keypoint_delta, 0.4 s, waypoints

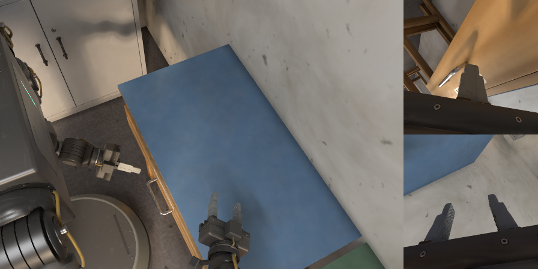R 91 922 325, 8 31 95, -85 -47 23, 55. L -170 1200 536, 92 38 -9, 37 -75 55, 0. Base. Camera 1926, 3 87 49, 100 -4 0

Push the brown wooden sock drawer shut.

R500500500 L501502499501500507501500507 B500500500
